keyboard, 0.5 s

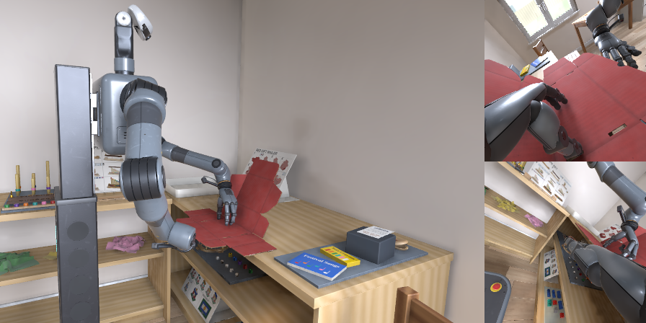R -205 529 1134, -3 96 28, -9 -28 96, 29, tips 59 103 74, 33 144 95, 6 153 101, -22 144 97. L -66 438 1373, -10 99 -8, -50 2 87, 77, tips 17 -1 124, 28 -96 125, 6 -93 123, -13 -41 65. Base. Camera 1216, 0 13 99, 100 -3 0

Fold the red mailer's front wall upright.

R> d1 r41 w3 x1 L> ring 0 0 1
